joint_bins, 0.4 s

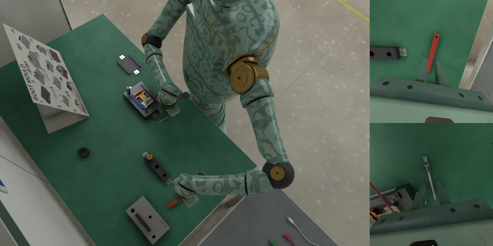R joints 44 -3 -85 94 83 -123 116, 267 89 26, -1 -1 -100, -29 96 0, 28. L joints 36 85 -61 106 97 -75 56, 336 474 68, -1 0 -100, -20 98 0, 18. Torso joints 373. Base. Camera 495 605 1162, -23 -36 -90, -93 35 10

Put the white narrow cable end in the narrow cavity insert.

125 128 127 123 120 135 121 64 128 128 128 128 128 128 128 43 128 128 128 128
